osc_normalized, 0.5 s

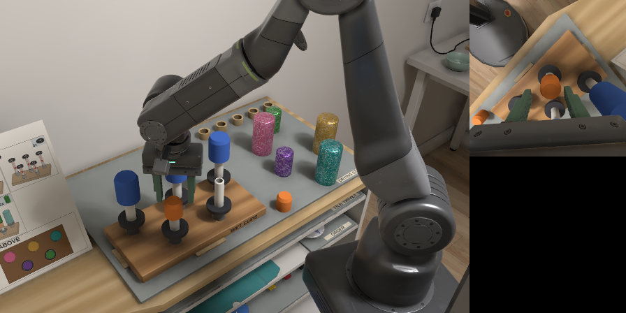R 323 356 163, 0 0 -100, 34 94 0, 52. Base. Camera -401 497 839, 74 -27 -62, -32 -95 3

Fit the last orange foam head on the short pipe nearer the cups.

[0.092, -0.543, 0.079, 0.044, 0.119, -0.001, 0.05, 0.000, 0.000, 0.000]
